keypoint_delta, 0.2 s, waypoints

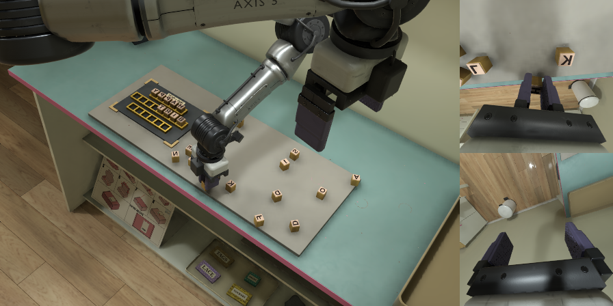R 152 394 430, 0 100 0, 74 0 67, 94. L 6 1030 848, 0 100 0, 57 0 -82, 19. Base. Camera 1082, 4 74 68, 100 -6 0

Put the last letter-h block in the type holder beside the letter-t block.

R500501500 L480460530492500518508500482 B501500500
